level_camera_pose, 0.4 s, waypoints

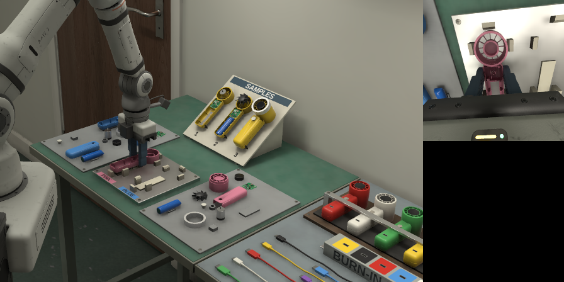R -178 913 1683, 0 100 0, 66 0 -75, 32. Base. Camera 942, 1 45 89, 100 -2 0
R456728671500600500566500425032 B500500500

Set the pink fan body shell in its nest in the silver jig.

R456730671500600500566500425043
